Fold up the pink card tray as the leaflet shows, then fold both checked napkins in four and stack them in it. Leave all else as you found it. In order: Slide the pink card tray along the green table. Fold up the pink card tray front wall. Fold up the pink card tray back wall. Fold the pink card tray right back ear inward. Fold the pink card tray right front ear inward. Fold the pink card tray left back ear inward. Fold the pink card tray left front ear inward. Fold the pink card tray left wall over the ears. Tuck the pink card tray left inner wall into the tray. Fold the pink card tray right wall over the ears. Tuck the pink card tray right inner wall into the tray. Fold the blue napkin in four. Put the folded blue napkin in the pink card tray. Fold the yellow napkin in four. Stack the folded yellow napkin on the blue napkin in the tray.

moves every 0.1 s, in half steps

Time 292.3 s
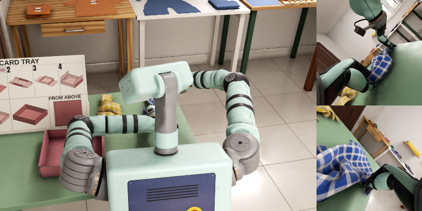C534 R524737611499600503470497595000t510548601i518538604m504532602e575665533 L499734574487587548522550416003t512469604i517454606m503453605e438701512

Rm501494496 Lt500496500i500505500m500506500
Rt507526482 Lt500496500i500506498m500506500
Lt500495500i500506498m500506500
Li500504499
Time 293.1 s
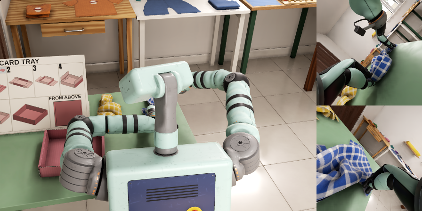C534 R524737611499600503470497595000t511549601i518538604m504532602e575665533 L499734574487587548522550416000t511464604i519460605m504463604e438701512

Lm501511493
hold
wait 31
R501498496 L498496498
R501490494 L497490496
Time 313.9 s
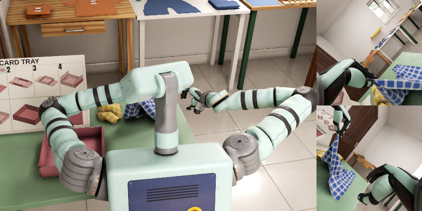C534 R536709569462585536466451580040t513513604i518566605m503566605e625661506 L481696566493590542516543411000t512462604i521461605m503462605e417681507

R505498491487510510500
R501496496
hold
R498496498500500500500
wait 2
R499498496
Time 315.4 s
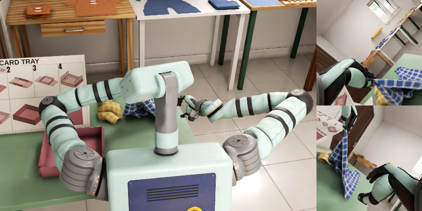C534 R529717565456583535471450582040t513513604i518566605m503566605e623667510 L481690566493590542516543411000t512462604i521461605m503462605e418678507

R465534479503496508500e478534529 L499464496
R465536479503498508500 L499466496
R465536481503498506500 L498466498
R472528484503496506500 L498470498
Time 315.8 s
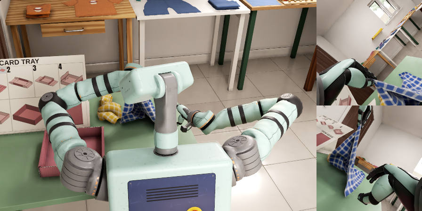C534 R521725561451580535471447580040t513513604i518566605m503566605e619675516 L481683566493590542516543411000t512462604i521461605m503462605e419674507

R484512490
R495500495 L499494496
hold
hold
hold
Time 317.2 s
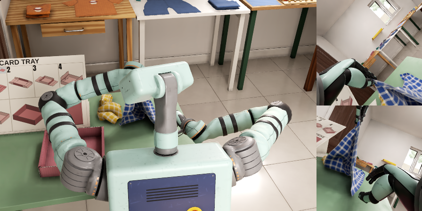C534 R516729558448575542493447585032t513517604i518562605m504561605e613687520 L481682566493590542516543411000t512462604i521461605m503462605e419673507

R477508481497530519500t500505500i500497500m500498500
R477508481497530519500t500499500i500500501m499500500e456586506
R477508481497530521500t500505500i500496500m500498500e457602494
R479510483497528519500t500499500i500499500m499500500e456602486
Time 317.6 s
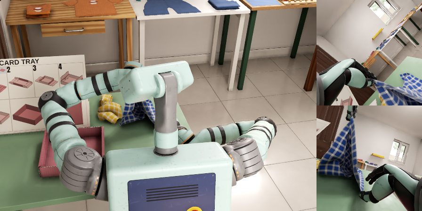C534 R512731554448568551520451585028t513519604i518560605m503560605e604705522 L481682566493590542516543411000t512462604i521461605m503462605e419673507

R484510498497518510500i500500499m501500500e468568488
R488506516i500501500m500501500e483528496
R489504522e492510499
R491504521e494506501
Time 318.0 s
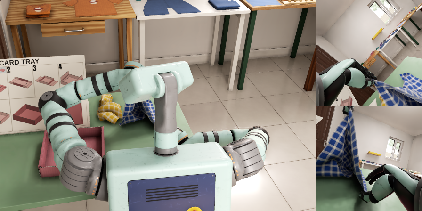C534 R509733558449567553526453584030t513518604i518560605m503561605e599715520 L481682566493590542516543411000t512462604i521461605m503462605e419673507

R491504519e494504501
R491504519e492506501
R493500511
R498498502
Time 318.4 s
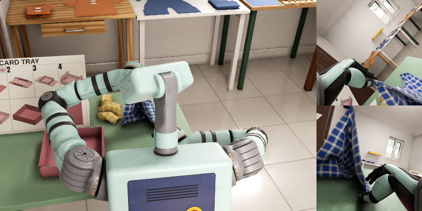C534 R507734562449567553526453584030t513518604i518560605m503561605e598716520 L481682566493590542516543411000t512462604i521461605m503462605e419673507

hold
hold
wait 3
Rt500502500i500497500m500497500
Rt500504500i500495500m500495500
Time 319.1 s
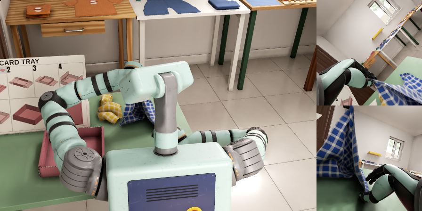C534 R507734562449567554526453584028t513519604i518559605m503560605e598716520 L481682566493590542516543411000t512462604i521461605m503462605e419673507

Ri500495500m500495500
Rt500504500i500495500m500495500
Rt500503500i500495500m500495500
Rt500503500i500495500m500495500
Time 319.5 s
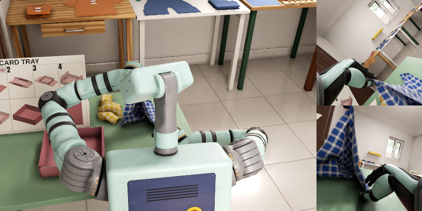C534 R507734562449567554526453584018t513523604i518553605m503554605e598716520 L481682566493590542516543411000t512462604i521461605m503462605e419673507

Rt500503500i500495500m500495500
Rt500504500i500495500m500495500
Rt500504500i500495500m500495500
Rt500504500i500494500m500495500
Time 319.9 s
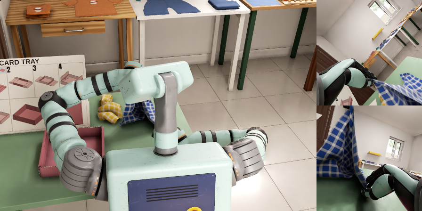C534 R507734562449567554526453584007t513527604i518547606m503547605e598716520 L481682566493590542516543411000t512462604i521461605m503462605e419673507

Rt500504500i500494500m500495500
Rt500504500i500494499m500495500
Rt500504500i500494498m500494500
Rt500504500m500494499
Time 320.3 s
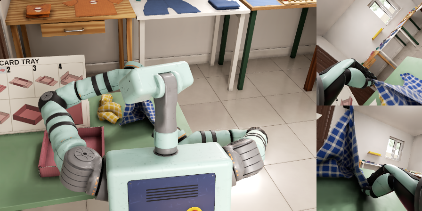C534 R507734562449567554526453584000t513530605i518541605m503541606e598716520 L481682566493590542516543411000t512462604i521461605m503462605e419673507

Rt500505500m500496499
Rt500504499i500498499m500498499
Rt500508498i499497499m500497499
Rt501513495i498493497m501495497
Rt501516494i498490496m501494497
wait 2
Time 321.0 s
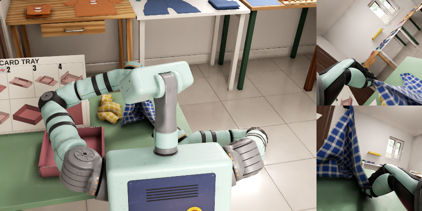C534 R507734562449567554526453584000t512531605i517541605m504539605e598716520 L481682566493590542516543411000t512462604i521461605m503462605e419673507

hold
hold
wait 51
R506488499500498498500 L501492496498502498500
R512478500497498496500e514494496 L501486496
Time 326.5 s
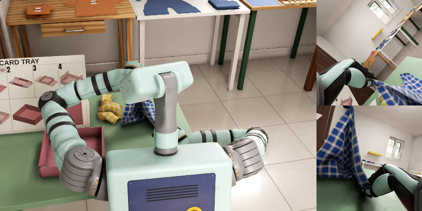C534 R508734562449568553525453584000t512531605i517541605m503539606e599715520 L481682566494591542516542411000t512462604i521461605m503462605e419673507

R516472500495498495500e515500494 L499484494498500500500
R518470498495498493500e516490498 L499484492496500501500
R518468498497498492500e515476504 L499482490496500499500
R518464498497498492500 L499480490496500499500
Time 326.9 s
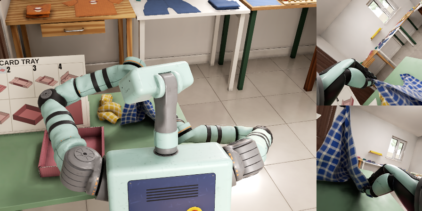C534 R511728562451572550522455586000t512531605i517541605m503539606e602713520 L481679565494592539515540410000t512462604i521461605m503462605e419670507

R520462495495496491500 L498482488
R519458493495496491500 L498482486496498499500
R519458493495498491500 L500482484494500499500
R519456491495496491500e515458506 L500480482494500501500
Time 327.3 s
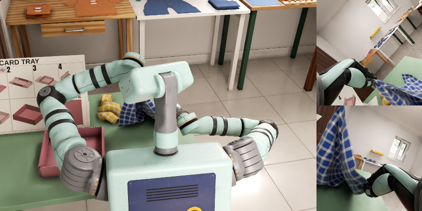C534 R517720561456577546516457589000t512531605i517541605m503539606e606706521 L481675562495593536516536408000t512462604i521461605m503462605e419667506

R519456489493496491500e517452506 L499480480496500499500
R521454489492496489500 L499482480496500499500
R522454487494496489500 L497482478494500499500
R522454487494496489500 L497480476494500499500
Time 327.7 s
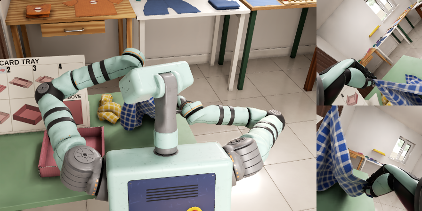C534 R521710559460583540510460591000t512531605i517541605m503539606e610695521 L480672558495595532516533407000t512462604i521461605m503462605e418662505

R520454485492496487500 L498482474494500499500
R520454483492496487500 L498482474494500499500
R518452481492496489500 L498484472494500499500
R518450481492496489500 L498484470494500499500
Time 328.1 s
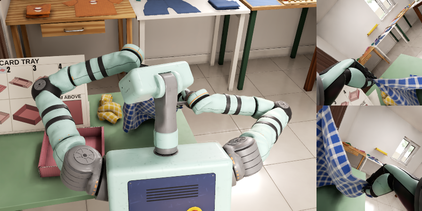C534 R526701555467588534504465594000t512531605i517541605m503539606e613685520 L480669553496596528516528405000t512462604i521461605m503462605e417657503

R515452480492496489500 L496484470494500499500
R513452478492496489500 L498484468494500499500
R513452478492496487500 L498486468494500499500
R513452478492496487500 L498488468494500499500
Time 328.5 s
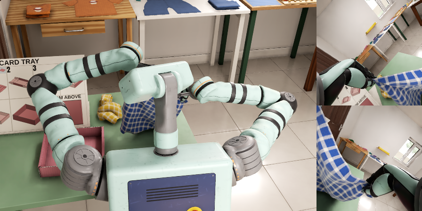C534 R530691550474592528498470596000t512531605i517541605m503539606e615674519 L480666546497597523517524404000t512462604i521461605m503462605e415652499

R509454477492496489500 L498488468494500501500
R509456475494496489500 L495488466494500501500
R507456475494496489500 L497490466494500499500
R505456475492496489500 L498492468494500499500e493492491
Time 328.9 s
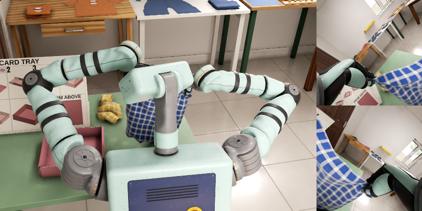C534 R532682545481596523493476597000t512531605i517541605m503539606e614664517 L479664539497598519516519403000t512462604i521461605m503462605e413647496

R505458475492496489500 L498492468494500499500e495494493
R503460475494496489500 L498492468494500499500
R501462476495496491500 L498492468494500499500
R501464476495496491500 L498494468
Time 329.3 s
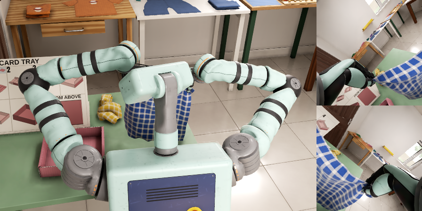C534 R533673540489598517488481597000t512531605i517541605m503539606e613656516 L478663532498599515516515403000t512462604i521461605m503462605e412644493

R501468476495498491500 L498494470496500499500
R499470476495498493500 L498494472494500499500
R497470478495498493500 L498496474
R497474480495498493500 L499496476496500501500
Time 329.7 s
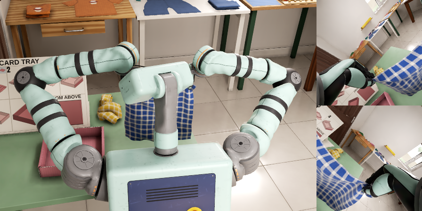C534 R533667535494599513485486598000t512531605i517541605m503539606e610649514 L478663526498599512516512402000t512462604i521461605m503462605e411641489

R499476480495498495500 L497496476
R500480482495498495500 L497498480498500498500
R499486490497498496500 L500496488498500498500
L501496494498500500500
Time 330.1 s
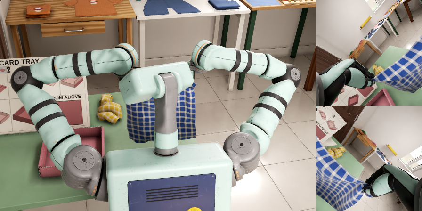C534 R533663532498599510483490598000t512531605i517541605m503539606e609645513 L478663523499599510516510402000t512462604i521461605m503462605e410639487

R500498498 L500498498
hold
hold
hold
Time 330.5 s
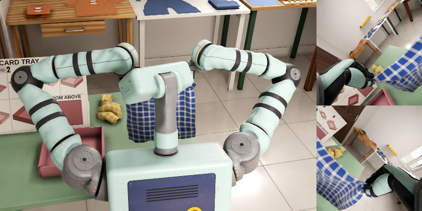C534 R533663532498599510483490598000t512531605i517541605m503539606e609645513 L478663523499600509516510402000t512462604i521461605m503462605e410639487

hold
hold
hold
hold
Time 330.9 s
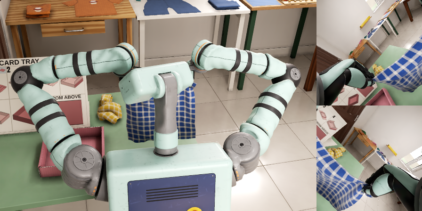C534 R533663532498599510483490598000t512531605i517541605m503539606e609645513 L478663523499600510516510402000t512462604i521461605m503462605e410639487

hold
hold
hold
hold
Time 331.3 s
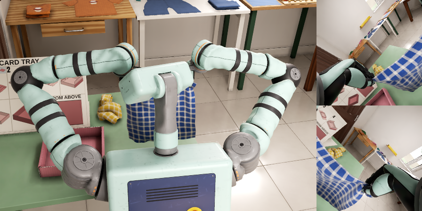C534 R533663532498599510483490598000t512531605i517541605m503539606e609645513 L478663523499600510516510402000t512462604i521461605m503462605e410639487

hold
hold
hold
hold
R500496500 L500496500
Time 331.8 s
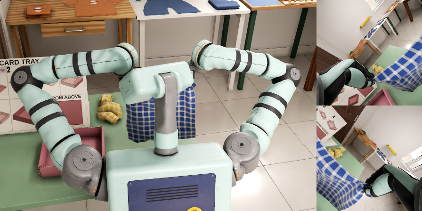C534 R533663532498599510483490598000t512531605i517541605m503539606e609645513 L478663523499600509516510402000t512462604i521461605m503462605e410639487

R496498513 L498496512
R491500525 L493498523502498502500
R490504530 L490500530e499526520
R490504530502500500500 L490500532
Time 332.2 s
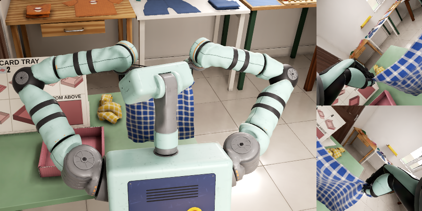C534 R532664537498600510483490598000t512531605i517541605m503539606e607647516 L476663528498599510517510402000t512462604i521461605m503462605e410642490

R490502530 L492502529
R492502527 L492502527
R492502527 L492502527
R492504527 L492502527
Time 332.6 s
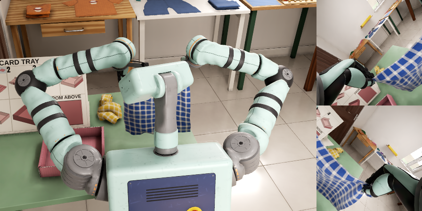C534 R530665544498599510483490598000t512531605i517541605m503539606e605649519 L474664535498599510517510402000t512462604i521461605m503462605e410646492

R492506527 L492502527
R492506527 L492502527
R492506527 L493504525
R494504527 L494504527
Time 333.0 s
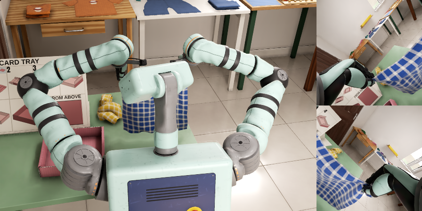C534 R528667551498599510483490598000t512531605i517541605m503539606e602653521 L473665542498599510517510402000t512462604i521461605m503462605e410650495

R494506527 L494504527
R492506527 L492504527e504534518
R492508529e482530519 L492506531
R492510531500500500500e482532519 L492510533
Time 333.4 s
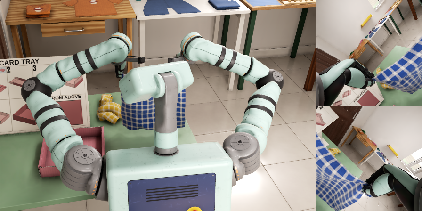C534 R526669558498599510483490598000t512531605i517541605m503539606e600657524 L471667549498599510517510402000t512462604i521461605m503462605e411655498

R492512533 L492512531500500500500
R492512529500500500500 L494510527
R496514517 L496512517500500498500
R497516506498500500500 L497516508498500498500
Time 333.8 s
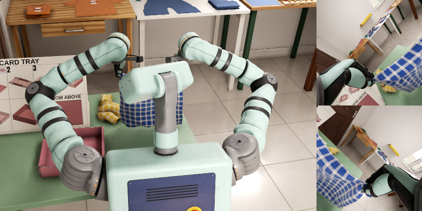C534 R525673565498600509483491598000t512531605i517541605m503539606e597661527 L470670555499600509517509402000t512462604i521461605m503462605e412660501

R500522498 L500522500498500500500
R501528494496500499500 L501528494496500501500
R503528490494500499500 L502528488494500499500
R502524486494500499500 L502524486494500499500
